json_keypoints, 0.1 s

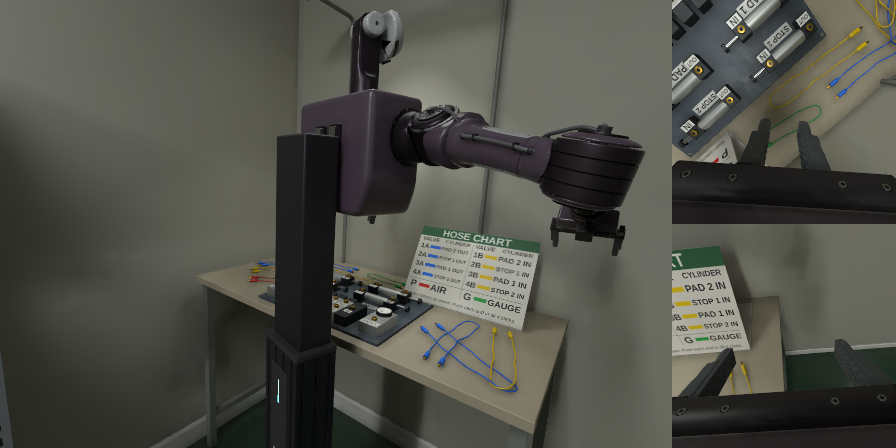R 478 -378 1170, 68 19 -71, 26 -97 0, 110. L 409 339 1133, -5 18 -98, 51 85 13, 30. Base. Camera -515 -685 1339, 58 80 -16, 81 -58 4
{"right": {"points": [395.8, -400.3, 1254.5, 461.1, -315.3, 1170.0, 494.8, -440.9, 1169.8]}, "left": {"points": [414.8, 317.6, 1251.4, 421.9, 360.0, 1136.7, 396.8, 317.7, 1130.2]}, "base": [0.0, 0.0, 0.000]}

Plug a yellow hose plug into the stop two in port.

{"right": {"points": [396.2, -400.4, 1254.5, 461.5, -315.5, 1170.0, 495.2, -441.0, 1169.8]}, "left": {"points": [408.2, 359.0, 1216.2, 418.4, 406.3, 1103.6, 386.0, 369.4, 1096.1]}, "base": [0.0, -0.1, 0.000]}
